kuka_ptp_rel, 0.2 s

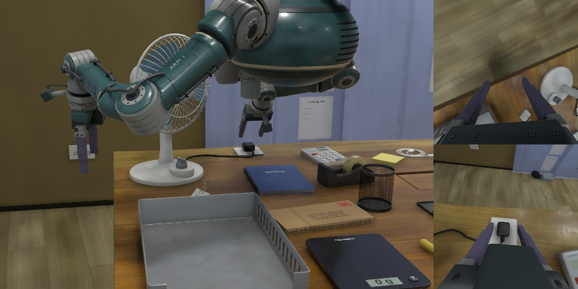R joints -5 51 -29 114 -5 -78 91, 320 -369 70, 49 -48 -73, -71 -71 0, 54. L joints 20 47 -12 102 59 -94 -129, 357 276 143, 20 -20 -96, 49 -83 28, 72. Torso joints 594. Camera -580 1114 519, 55 -79 -27, -82 -57 0

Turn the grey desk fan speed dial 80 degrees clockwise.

R: PTP_REL {A1 -3.14, A2 4.47, A3 3.62, A4 7.32, A5 3.21, A6 -3.68, A7 0.48}
L: PTP_REL {A1 2.18, A2 -3.78, A3 -1.28, A4 -3.76, A5 1.98, A6 -1.95, A7 4.49}
L: GRIP(31.9)
